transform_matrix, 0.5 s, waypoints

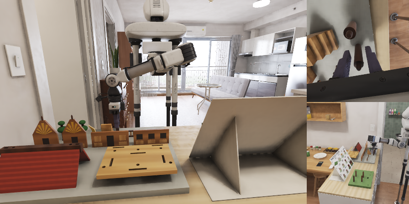R 583 -248 60, -1 0 -100, -100 -1 1, 32. Base. Camera 1323 -125 344, -97 8 -23, 9 100 -1
matrix: 0.005 -1.000 -0.009 0.583 -1.000 -0.005 0.005 -0.248 -0.005 0.009 -1.000 0.060; gripper: 0.032
base: 0.000 0.000 0.000

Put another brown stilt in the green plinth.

matrix: 0.005 -1.000 -0.008 0.582 -1.000 -0.005 0.003 -0.248 -0.003 0.008 -1.000 0.057; gripper: 0.000
